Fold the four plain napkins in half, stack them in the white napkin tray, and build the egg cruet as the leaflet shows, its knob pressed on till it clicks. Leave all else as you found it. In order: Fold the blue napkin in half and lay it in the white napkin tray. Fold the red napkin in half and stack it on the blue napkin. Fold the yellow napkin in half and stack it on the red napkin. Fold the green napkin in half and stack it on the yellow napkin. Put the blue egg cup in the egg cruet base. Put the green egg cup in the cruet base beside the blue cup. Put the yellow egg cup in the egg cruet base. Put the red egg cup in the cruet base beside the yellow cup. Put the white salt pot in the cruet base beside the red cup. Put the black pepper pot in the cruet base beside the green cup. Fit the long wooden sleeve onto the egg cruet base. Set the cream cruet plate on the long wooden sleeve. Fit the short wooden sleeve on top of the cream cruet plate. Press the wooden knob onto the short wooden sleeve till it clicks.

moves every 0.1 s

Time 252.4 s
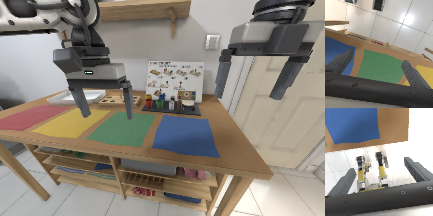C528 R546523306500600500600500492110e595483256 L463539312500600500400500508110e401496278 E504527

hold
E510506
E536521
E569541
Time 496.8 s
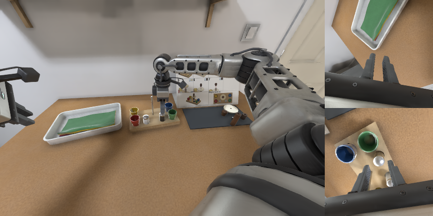C538 R500584356500600500501500400039e568526333 L401556309471587541550550429018e387504220 E465538

R524496498
R532495498
R536496498
R540496498500499499500
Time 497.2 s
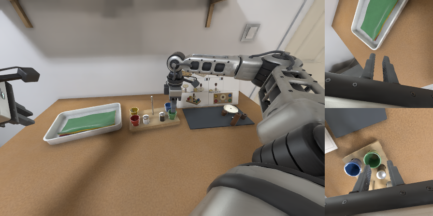C538 R512583355499600500501500400037e579527328 L401556309471587541550550429018e387504220 E465538

R543497498500497499500
R544498497500497500500
R544498497499497500500
R544498497499497499500
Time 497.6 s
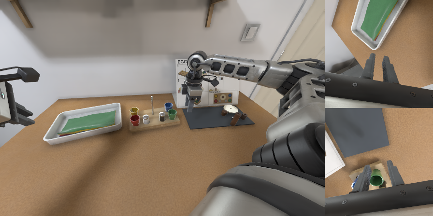C538 R533581354500600500506500400037e593531318 L401556309471587541550550429018e387504220 E465538

R543498498500496499500
R544499498500496500500
R544499498500497500500
R544499497500497500500
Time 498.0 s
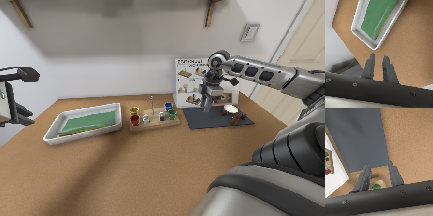C538 R552581353500600500511500401037e604534306 L401556309471587541550550429018e387504220 E465538

R543498497500497499500e516510473
R544498498500497499500e513512476
R544499498500497500500
R544500498500497500500
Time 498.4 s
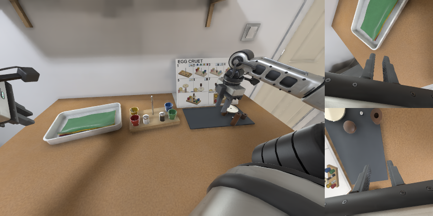C538 R571580352499600500516500401037e610539294 L401555309471587541550550429018e387504220 E465538

R543500498500497499500
R541502498500497499500
R538504499
R534504500e503507488
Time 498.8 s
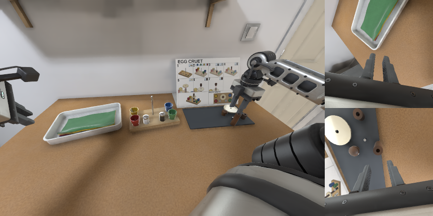C538 R586581351500600500519500402037e614540286 L401555309471587541550550429018e387504220 E465538

R527504500e502506491
R516503500
hold
hold
hold
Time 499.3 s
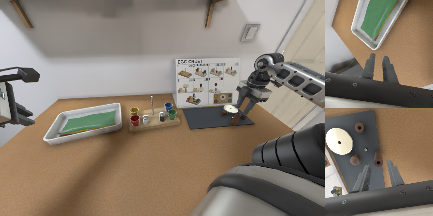C538 R594582351500600500519500402037e614542283 L401556309471587541550550429018e387505221 E465538

R500504500
R500508501
R500513501
R500516501
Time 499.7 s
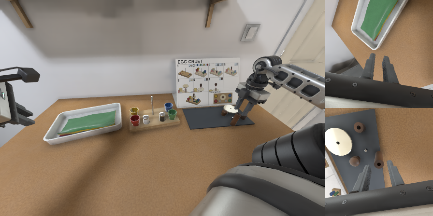C538 R594585351500600500519500402037e614542283 L401556309471587541550550429018e387505221 E465538

R500518500
R500518500
R500515500
R500510500
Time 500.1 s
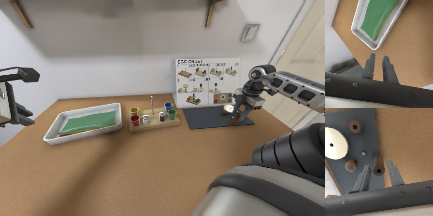C538 R594593351500600500519500402037e615542282 L401556309471587541550550429018e387505220 E465538

R500505500
hold
hold
hold
R500500500500500500495
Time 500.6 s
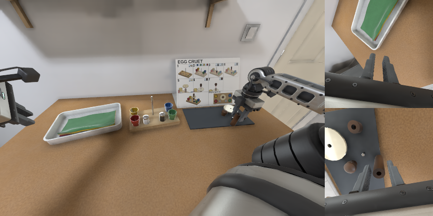C538 R594594351500600500519500402037e615542282 L401556309471587541550550429018e387505221 E465538

hold
R500500500500500500495
hold
R500500500500500500495
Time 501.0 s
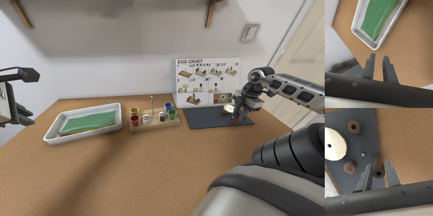C538 R594594351500600500519500402028e615542282 L401556309471587541550550429018e387505221 E465538

hold
R500500500500500500495
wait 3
R500500500500500500495
hold
hold
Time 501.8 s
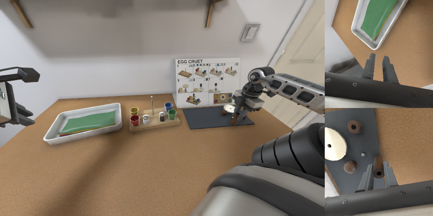C538 R594594351500600500519500402022e615542282 L401556309471587541550550429018e387505221 E465538

R500490500
R499480500e499501503
R496474500e498502506
R492473501
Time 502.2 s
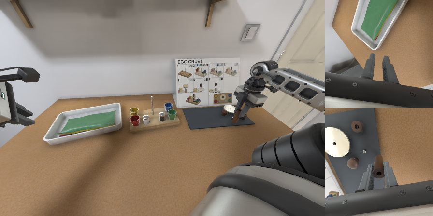C538 R593589351500600500519500402022e614542283 L401556309471587541550550429018e387505221 E465538

R485473501
R479475501e497488513
R473477502
R470479503
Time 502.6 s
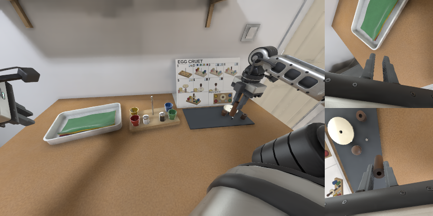C538 R585576352501600500519500402022e613539288 L401556309471587541550550429018e387504221 E465538

R468480503
R468480503
R468481503
R468482503
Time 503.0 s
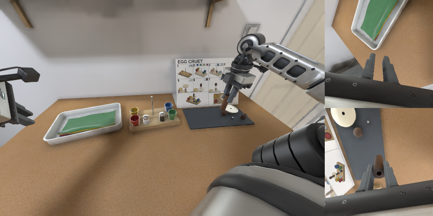C538 R571568353501600500519500402022e609536297 L401556309471587541550550429018e387504221 E465538

R467485504
R466487505
R465490506
R464492507
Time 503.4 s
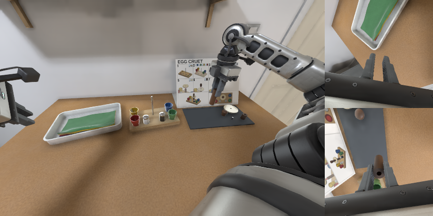C538 R556562355501600500519500402022e603533307 L401556309471587541550550429018e387504221 E465538

R464493507
R464494507
R464494507
R464493507e477489520
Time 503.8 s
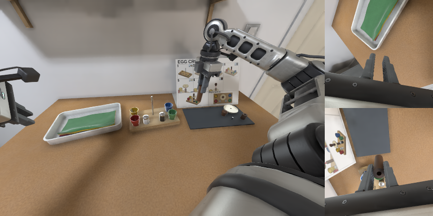C538 R543559358501600500519500402022e594529317 L401556309471587541550550429018e387504221 E465538

R464492507e476488519
R464492507e476488517
R464494507
R463494507
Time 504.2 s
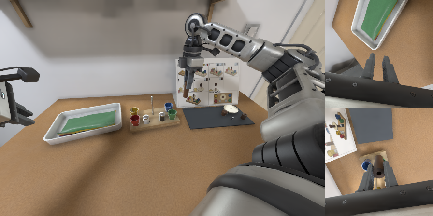C538 R525556361501600500519500402022e583524325 L401556309471587541550550429018e387504220 E465538

R463495507
R464496507
R464498506
R464499506
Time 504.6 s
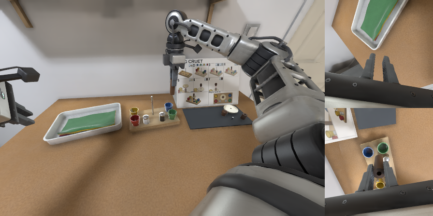C538 R510554364501600500519500402022e570521331 L401555309471587541550550429018e387504220 E465538

R465501506
R467502505
R471502504
R477502503
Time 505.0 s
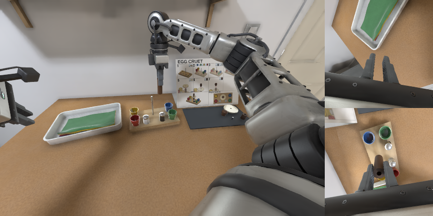C538 R495555366501600500519500402022e557519335 L401555309471587541550550429018e387504220 E465538

R487501502
hold
hold
hold
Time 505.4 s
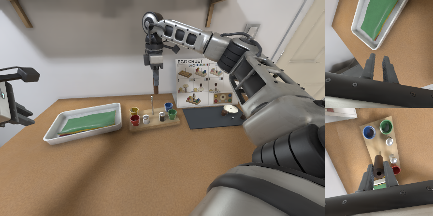C538 R492555367501600500519500402022e554519335 L401555309471587541550550429018e387504221 E465538

R497500500
R495501499
R492502498
R491502498
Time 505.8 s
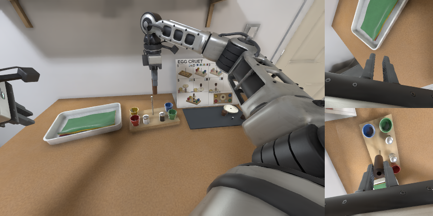C538 R490555367500600500519500402022e552519335 L401556309471587541550550429018e387504220 E465538

R490503498
R491504498
R495505499
R499505500
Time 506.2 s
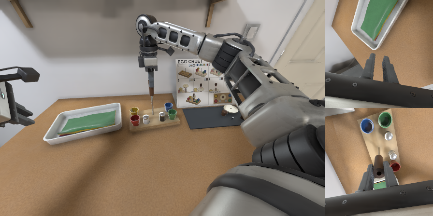C538 R487557366501600500519500402022e550519336 L401556309471587541550550429018e387504220 E465538

R500503500
hold
hold
R500500500
R500502500
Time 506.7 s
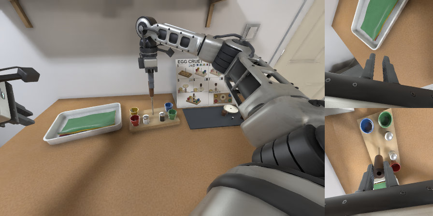C538 R487558366500600500519500402022e550520336 L401555309471587541550550429018e387504220 E465538

R500503500
R500504500
R500504500
R500504500
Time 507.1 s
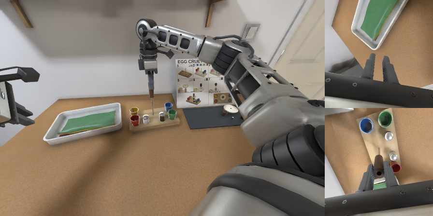C538 R487559366500600500519500402022e550520336 L401555309471587541550550429018e387504220 E465538

R500503500
R500503500
R501504501
R501505501
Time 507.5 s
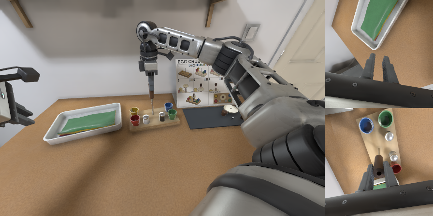C538 R487561366501600500519500402022e550521336 L401555309471587541550550429018e387504221 E465538

R500506500
R500506500
R500506500
R500505500
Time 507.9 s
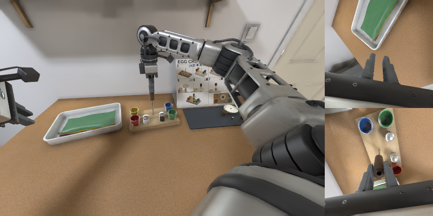C538 R487564366500600500519500402022e551522336 L401555309471587541550550429018e387504221 E465538

R500506500
R500506500
R500506500
R500506500
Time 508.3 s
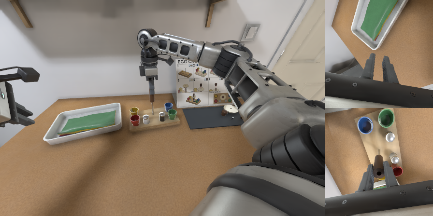C538 R487566366501600500519500402022e551523336 L401556309471587541550550429018e387504220 E465538

R500506500
R499505500
R499505500
R500506500e500498500
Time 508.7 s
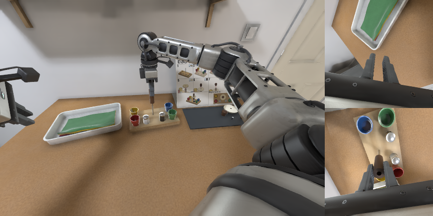C538 R487569366501600500519500402022e551524336 L401555309471587541550550429018e387504221 E465538

R500506500
R500505500
R500506500
R500506500
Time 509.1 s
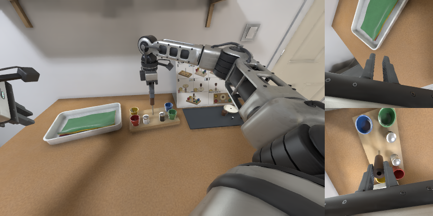C538 R487571366500600500519500402022e552524336 L401555309471587541550550429018e387504220 E465538

R500506500
R500506500
R500506500
R500506500
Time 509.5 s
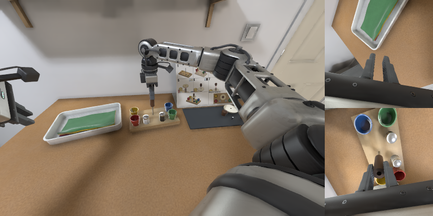C538 R487574366500600500519500402022e552525336 L401555309471587541550550429018e387504220 E465538

R500506500
R500505500
R501505500
R501506500
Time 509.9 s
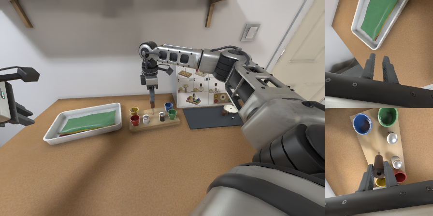C538 R487576366501600500519500402022e552526337 L401555309471587541550550429018e387504220 E465538

R500506500
R499506500
R500506500
R500506500
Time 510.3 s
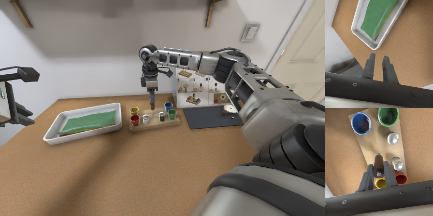C538 R487579366501600500519500402022e552527337 L401555309471587541550550429018e387504220 E465538

R500505500
R500505500
R500506500
R500506500
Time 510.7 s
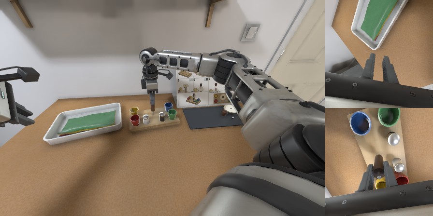C538 R487581366501600500519500402022e552528337 L401555309471587541550550429018e387504220 E465538

R500506500
R500505500
R500505500
R500506500
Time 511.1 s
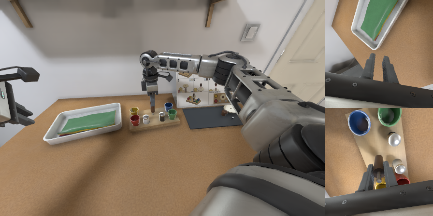C538 R487583366501600500519500402022e552529337 L401555309471587541550550429018e387504220 E465538

R500506500
R500506500
R500506500
R500506500
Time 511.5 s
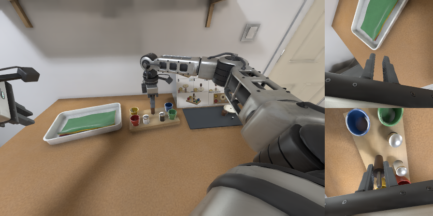C538 R487586366500600500519500402022e553530337 L401555309471587541550550429018e387504220 E465538

R500505500
R500504500
R500503500
R500503500
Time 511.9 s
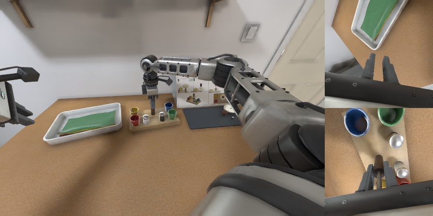C538 R487588366501600500519500402022e552531337 L401555309471587541550550429018e387504220 E465538

R500503500
R500504500
R500504500
R500504500
hold
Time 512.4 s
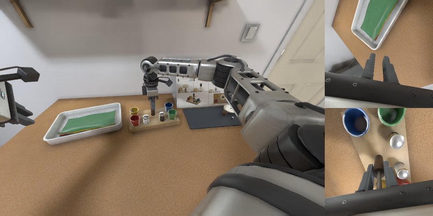C538 R487589366500600500519500402022e552532337 L401555309471587541550550429018e387504221 E465538

R500500500
hold
hold
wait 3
R500500500500500500520
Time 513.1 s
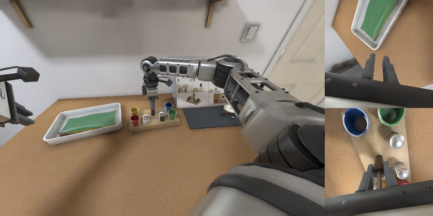C538 R487589366500600500519500402022e552532337 L401555309471587541550550429018e387504220 E465538

hold
hold
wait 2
R501498500
R502495500
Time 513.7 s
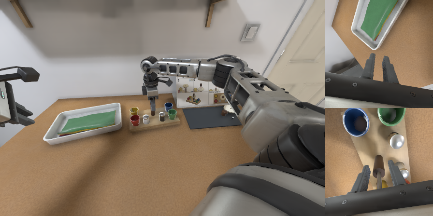C538 R487589366501600500519500402042e553532337 L401555309471587541550550429018e387504220 E465538

R505492501
R508491502
R511492503
R514494503
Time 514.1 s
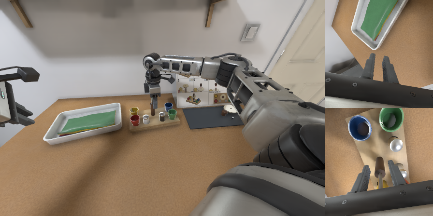C538 R489586366500600500519500402042e555530336 L401555309471587541550550429018e387504220 E465538

R515495503
R515495503
R513496502
R510498502
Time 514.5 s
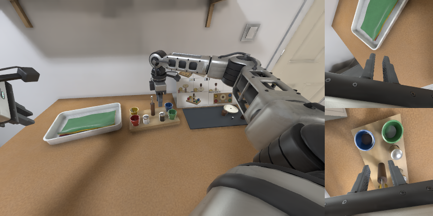C538 R496583368500600500519500402042e561530335 L401555309471587541550550429018e387504220 E465538

R506499501
hold
hold
R512500501500500500540
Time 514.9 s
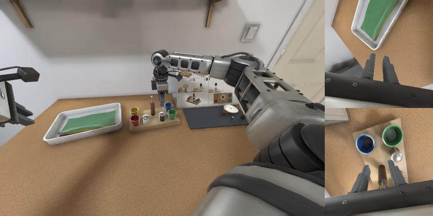C538 R498583368500600500519500402042e562530335 L401555309471587541550550429018e387504220 E465538

R525500502500500500540
R535499503500500500540
R538500503500500500513
R542500504
